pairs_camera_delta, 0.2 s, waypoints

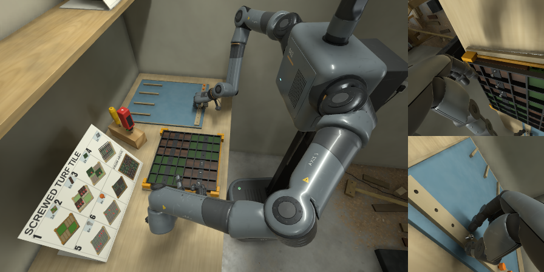R -25 -172 1218, -8 35 93, -98 -21 -1, 8, tips 17 29 123, 25 63 125, 6 44 75, -13 41 67. L -55 182 794, -1 -60 80, -77 -51 -39, 94, tips 17 8 123, 29 -101 125, 6 -103 125, -13 -40 67. Base. Camera 1726, 0 -63 -77

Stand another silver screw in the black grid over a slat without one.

R: position x=+0 y=+0 z=+0 grip=-1 thumb thumb_x=+0 thumb_y=+3 thumb_z=+0 index index_x=+0 index_y=-3 index_z=-1 middle middle_x=+0 middle_y=+0 middle_z=-1 ring ring_x=+0 ring_y=+0 ring_z=-1 | L: position x=+0 y=+0 z=+0 grip=+1 thumb thumb_x=+0 thumb_y=+0 thumb_z=+0 index index_x=+0 index_y=+0 index_z=+0 middle middle_x=+0 middle_y=+0 middle_z=+0 ring ring_x=+0 ring_y=+0 ring_z=+0 | base forward=+0 left=+0 turn_left=+0.0
